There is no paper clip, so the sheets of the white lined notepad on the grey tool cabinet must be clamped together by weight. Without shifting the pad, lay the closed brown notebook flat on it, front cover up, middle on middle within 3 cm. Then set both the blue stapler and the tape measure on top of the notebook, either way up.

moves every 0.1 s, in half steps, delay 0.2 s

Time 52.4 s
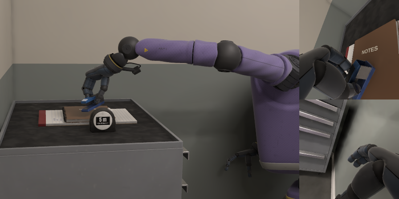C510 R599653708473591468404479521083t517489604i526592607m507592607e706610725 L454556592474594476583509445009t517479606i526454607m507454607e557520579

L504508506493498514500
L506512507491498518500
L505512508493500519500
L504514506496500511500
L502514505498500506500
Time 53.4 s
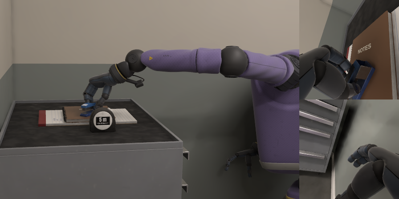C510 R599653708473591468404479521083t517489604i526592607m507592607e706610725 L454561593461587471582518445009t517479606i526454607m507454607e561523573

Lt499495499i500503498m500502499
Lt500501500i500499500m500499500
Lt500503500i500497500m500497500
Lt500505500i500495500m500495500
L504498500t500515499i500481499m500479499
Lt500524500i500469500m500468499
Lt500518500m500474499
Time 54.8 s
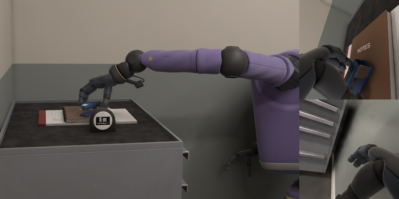C510 R599653708473591468404479521083t517489604i526592607m507592607e706610725 L454562593461587471582518445064t517500606i526420606m507420606e561523573

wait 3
L504492501
L506476500
L508456501
L513436499501494503500
L519428494505486504500
L525444484512470507500
L528468472518456509500
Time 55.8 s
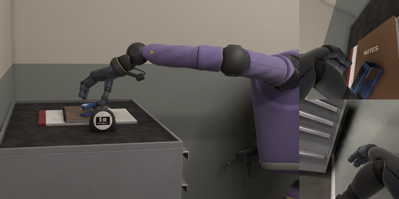C510 R599653708473591468404479521083t517489604i526592607m507592607e706610725 L455554593461587470582519447064t517500606i526420606m507420606e562522572

L527482467522448510500
L527486467524446511500
L527488467522446510500
L528488465522446510500
L528488465522446510500
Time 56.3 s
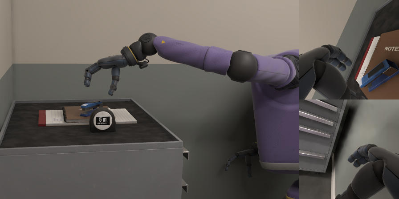C510 R599653708473591468404479521083t517489604i526592607m507592607e706610725 L461546586466589471594531485064t517500606i526420606m507420606e567526567

L528488465522446510500
L528488465522446510500
L528488465522446510500
L528488465522446510500
L527488467521446512500
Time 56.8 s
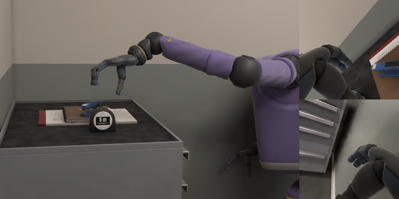C510 R599653708473591468404479521083t517489604i526592607m507592607e706610725 L469543575472592474582538543064t517500606i526420606m507420606e569529565

L527490467521448512500
L528490465522448510500
L527488467520450510500
L526488471518454509500
L522490476516462508500
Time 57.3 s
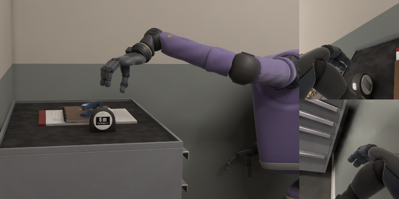C510 R599653708473591468404479521083t517489604i526592607m507592607e706610725 L475542567473594479551532580064t517500606i526420606m507420606e568527566

L516492480513470505500
L510494489508484503500
L507496498502494501500
hold
L502496501
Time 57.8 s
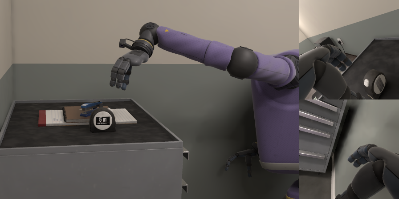C510 R599653708473591468404479521083t517489604i526592607m507592607e706610725 L479540561473595483521523595064t517500606i526420606m507420606e567523568

hold
hold
L492504493504488508500e490498509
L481510487506476517500
L476514485508470520500
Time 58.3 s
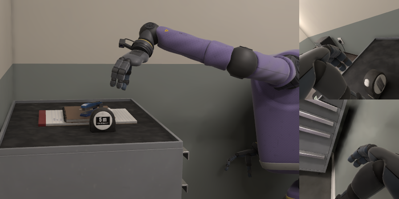C510 R599653708473591468404479521083t517489604i526592607m507592607e706610725 L479540561474595483521523595064t517500606i526420606m507420606e567523568

L475512482508470520500
L475514482508470520500
L475516482509470521500
L477524483509470521500
L478534485508472520500
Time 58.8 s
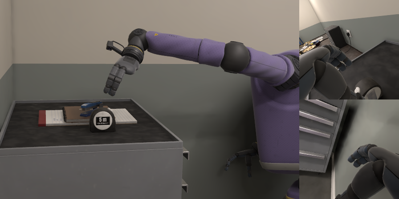C510 R599653708473591468404479521083t517489604i526592607m507592607e706610725 L472544557462591481493517598064t517500606i526420606m507420606e561519574

L486548491504480512500
L495556496502492505500
L503550499501498503500
L504538500
L504520500
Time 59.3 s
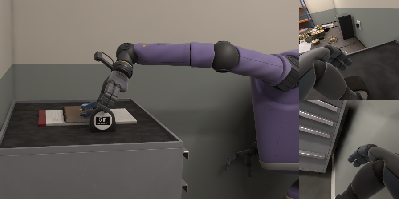C510 R598653708473591468404479521083t517489604i526592607m507592607e706610725 L466556554455586478471509595064t517500606i526420606m507420606e555521580

hold
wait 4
L504494501
hold
hold
hold
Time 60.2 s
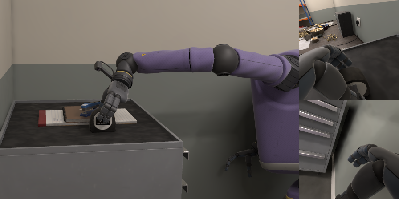C510 R599653708473591468404479521083t517489604i526592607m507592607e706610725 L466562553454586478471508595064t517500606i526420606m507420606e555522580

Lt500496500i500505500m500505500
hold
Lt500496500i500505500m500505500
Lt500496500i500505500m500505500
Lt500496500i500505500m500505500
Lt500496500i500505500m500505500
Lt500496500i500505500m500505500
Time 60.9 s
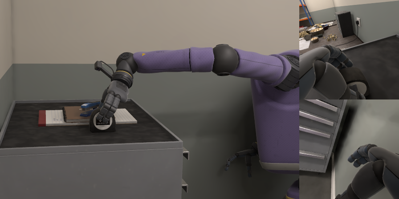C510 R599653708473591468404479521083t517489604i526592607m507592607e706610725 L466562553454586478471509595054t517496606i526426606m507426606e555522580

Lt500496500i500505500m500505500
Lt500496500i500505500m500505500
Lt500496500i500505500m500505500
Lt500496500i500505500m500505500
Lt500496500i500505500m500505500
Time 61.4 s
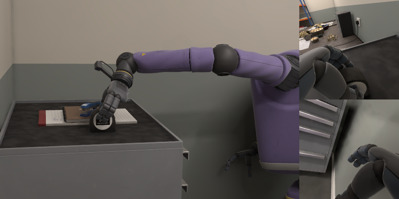C510 R599653708473591468404479521083t517489604i526592607m507592607e706610725 L466562553454586478471509595041t517490606i526433606m507433606e555522580

Lt500496500i500505500m500505500
Lt500499500i500505500m500505500
Lt500501500i500505500m500505500
Lt500495499i500502499m500501499
Lt501484497i500507497m500503499
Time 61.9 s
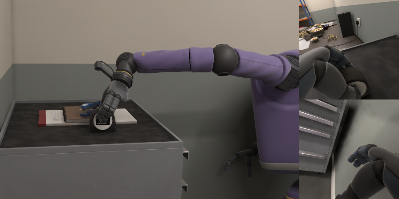C510 R599653708473591468404479521083t517489604i526592607m507592607e706610725 L466562553454586478471509595030t517486606i526440607m507440607e555522580

Lt502474494i500512495m500505498
Lt502474493i500515494m500508497
Lt502474493i500517493m500510497
hold
hold
hold
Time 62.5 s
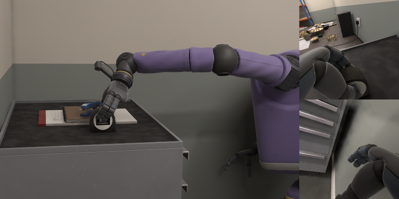C510 R599653708473591468404479521083t517489604i526592607m507592607e706610725 L466562553454586478471509595026t517483605i526441606m507441606e555522580

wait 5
L504484501
L504464501
L503440503
L503422510500504500500
L493424530500512500500
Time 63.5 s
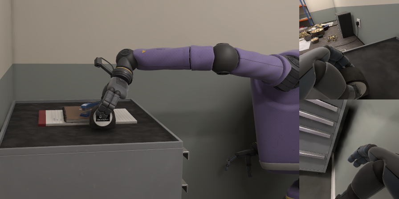C510 R598653708473591468404479521083t517489604i526592607m507592607e706610725 L466558553454586479471508595026t517483606i526442606m507442606e556522580

L481440557500524500500
L473462578498532499500
L470476587499536502500
L468484591499538502500
L468488591500538500500
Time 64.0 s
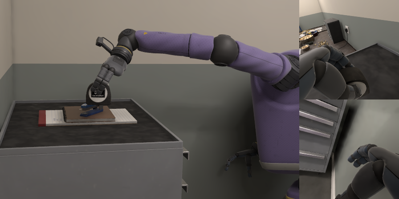C510 R599653708473591468404479521083t517489604i526592607m507592607e706610725 L461544567451586487490509599026t517483606i526442606m507442606e555515583

L468492593500538500500
L468494591502538501500
L467492588502538501500
L467492588499538502500
L473502579499534502500
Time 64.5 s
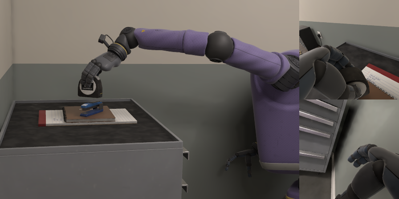C510 R598653708473591468404479521083t517489604i526592607m507592607e706610725 L451543592450586505525508597026t517483606i526442606m507442606e553513588

L478518564500526500500
L487530540502516501500
L498536516e490520503
L504528501500502500500e495522496
Le496512500
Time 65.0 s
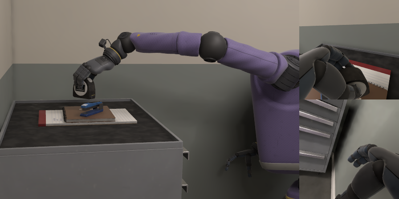C510 R598653708473591468404479521083t517489604i526592607m507592607e706610725 L444548609452586517547509588026t517483606i526442606m507442606e549513595

hold
L506494502
hold
hold
L499504502
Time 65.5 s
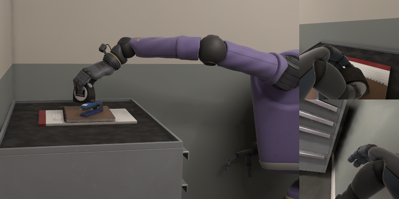C510 R599653708473591468404479521083t517489604i526592607m507592607e706610725 L444551609452586517547509588026t517483606i526442606m507442606e548516594

L497514503
L498520506
L501516503
L504508501
hold
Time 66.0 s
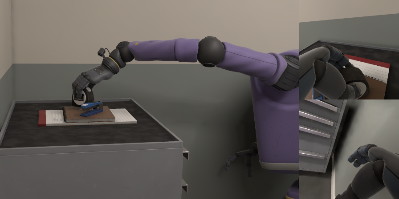C510 R598653708473591468404479521083t517489604i526592607m507592607e706610725 L443555609453586517547509588026t517483606i526442606m507442606e548517595

hold
hold
L504498500t502487498i500509498m500505499
L504500500t499500500i500499500m500499500
Lt500502500i500498500m500498500
L504500501t500504500i500496500m500496500
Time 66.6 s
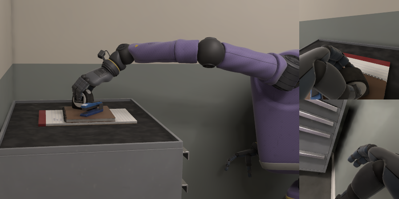C510 R599653708473591468404479521083t517489604i526592607m507592607e706610725 L443557609452586517547509588027t517484606i526441607m507441607e547518595

Lt500509500i500489500m500489500
L504494501t500514500i500483500m500483500
L506478500t500510500i500487500m500487500
L508458501t500505500
L513438500
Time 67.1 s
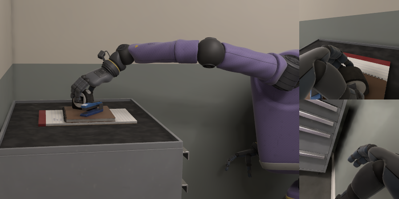C510 R599653708473591468404479521083t517489604i526592607m507592607e706610725 L443557609452586517547509588052t517495606i526427607m507427607e547518595

L518426503498502499500t500499500
L539428499491512497500
L559438496485520494500
L569454492481524493500
L572470495478526492500
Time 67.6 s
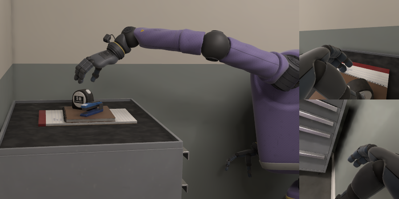C510 R598653708473591468404479521083t517489604i526592607m507592607e706610725 L449541609455588516552512585058t517497606i526423607m507423607e551513592

L572478497478528492500
L572478497477528492500
L572478495477528492500
L572478495477528492500
L572478495477526492500
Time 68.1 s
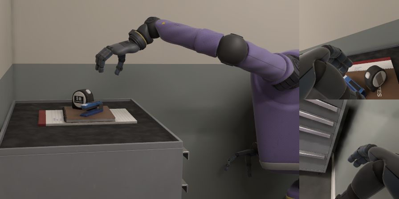C510 R599653708473591468404479521083t517489604i526592607m507592607e706610725 L468534607464593507572523566058t517497606i526423607m507423607e561514576

L572478495477526492500
L568480495480526490500
L562482495482524491500
L552484498485518494500
L541486498487514495500
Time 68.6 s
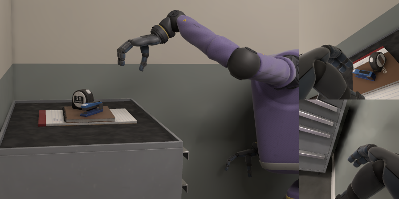C510 R599653708473591468404479521083t517489604i526592607m507592607e706610725 L486529605472596496587527541058t517497606i526423607m507423607e568524566

L524490498
hold
hold
hold
L504496501
